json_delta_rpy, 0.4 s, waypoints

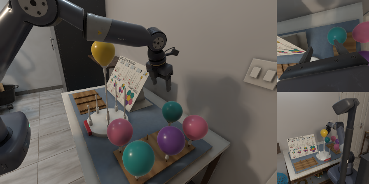R 729 -135 1098, 39 10 -91, 15 -99 -5, 74. Base. Camera 321 -549 1340, 50 74 -45, 84 -54 5

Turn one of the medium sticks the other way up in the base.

{"arm": {"position": {"x": -21.1, "y": 98.9, "z": 38.2}, "rotation": {"roll": -6.9, "pitch": 3.3, "yaw": -30.7}, "grip": 0.23}, "base": {"forward": 0.2, "left": -0.1, "turn_left": 0.0}}
